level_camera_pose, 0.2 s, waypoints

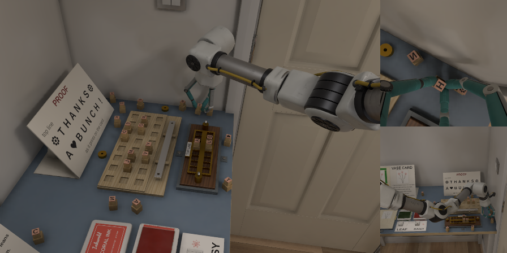R 71 652 892, -6 95 31, 98 11 -14, 10, tips 0 -19 200, 6 5 200, -6 5 200. Base. Camera 691, 3 64 77, 100 -5 0
R518663473494595531598511486010t500500500i500500500m500500500 B500500500

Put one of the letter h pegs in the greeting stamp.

R518652472494595530598511486000t500513496i495490497m505489496
